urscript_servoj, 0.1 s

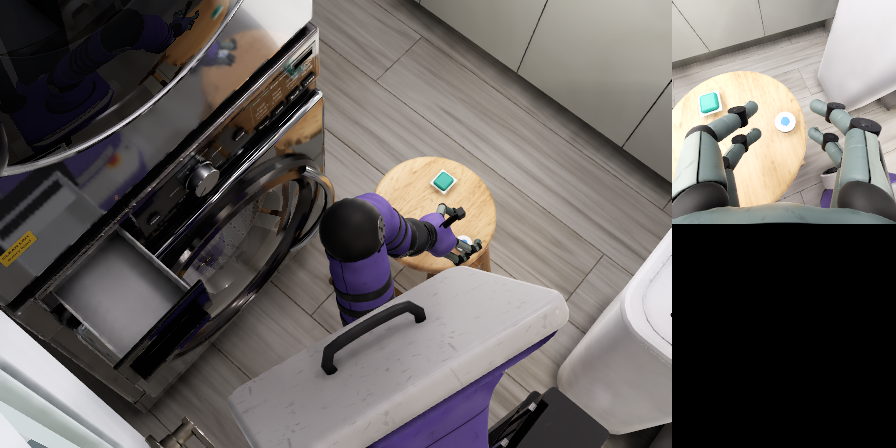R joints 17 28 -41 143 64 -23 82, 178 -405 541, -24 -68 -69, -94 33 0, 57, tips 18 -36 146, 18 37 147, -18 37 146, -18 -37 147. Torso joints 146. Camera -27 323 2112, 24 -33 -91, -75 -66 4
servoj([0.2922, 0.4837, -0.7105, 2.4966, 1.1210, -0.4044, 1.4395])
rq_move(140)
set_thumb([0.018, -0.036, 0.146])
set_index([0.018, 0.037, 0.147])
set_middle([-0.018, 0.037, 0.146])
set_ring([-0.018, -0.037, 0.147])
set_torso([0.146])

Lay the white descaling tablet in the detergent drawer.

servoj([0.3746, 0.5289, -0.6447, 2.4858, 1.0146, -0.4272, 1.5482])
rq_move(167)
set_thumb([0.018, -0.028, 0.145])
set_index([0.018, 0.025, 0.145])
set_middle([-0.018, 0.025, 0.145])
set_ring([-0.018, -0.025, 0.145])
